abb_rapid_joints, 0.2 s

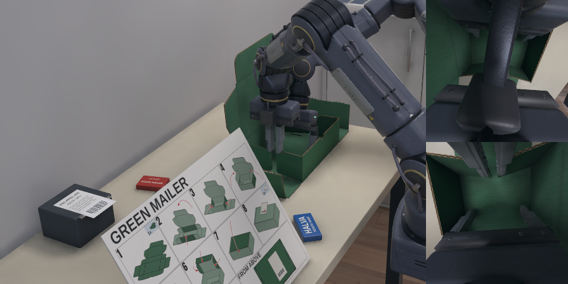R joints 6 55 29 86 -31 49 -61, 515 -20 18, -4 35 -94, 100 10 0, 104. L joints -16 46 8 85 -29 59 -46, 509 51 74, 1 0 -100, -99 -10 -1, 12. Torso joints 458. Base. Camera -305 1340 832, 55 -71 -44, -81 -59 -6
T_ROB_R: MoveAbsJ [5.7,55.0,28.6,86.3,-30.5,48.6,-61.4], vmax, fine, tool0;
T_ROB_R: g_MoveTo 103.5;
T_ROB_L: MoveAbsJ [-15.8,45.9,7.9,85.3,-28.8,59.4,-45.5], vmax, fine, tool0;
T_ROB_L: g_MoveTo 11.9;
Set_torso [457.6];
Set_base [0.0,0.0,0.0];

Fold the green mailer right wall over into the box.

T_ROB_R: MoveAbsJ [4.8,48.7,26.6,89.1,-28.3,49.5,-53.3], vmax, fine, tool0;
T_ROB_R: g_MoveTo 63.2;
T_ROB_L: MoveAbsJ [-15.6,46.4,7.8,85.7,-28.8,58.8,-45.4], vmax, fine, tool0;
T_ROB_L: g_MoveTo 13.3;
Set_torso [456.6];
Set_base [0.1,0.1,0.0];
